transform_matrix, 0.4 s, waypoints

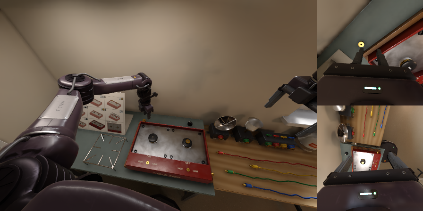R 489 -271 417, 0 0 -100, -90 -44 0, 110. L 565 289 101, 0 0 -100, -52 -86 0, 39. Base. Camera 133 30 694, 66 26 -71, 36 -93 0
right matrix: 0.436 -0.900 -0.002 0.489 -0.900 -0.436 0.003 -0.271 -0.003 0.000 -1.000 0.417; gripper: 0.110
left matrix: 0.855 -0.518 0.001 0.565 -0.518 -0.855 -0.005 0.289 0.004 0.004 -1.000 0.101; gripper: 0.039
base: 0.000 0.000 0.000

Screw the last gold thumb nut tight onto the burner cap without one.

right matrix: 0.436 -0.900 -0.003 0.489 -0.900 -0.436 0.004 -0.271 -0.004 0.001 -1.000 0.417
left matrix: 0.998 -0.058 -0.003 0.576 -0.058 -0.998 -0.006 0.328 -0.003 0.006 -1.000 0.064
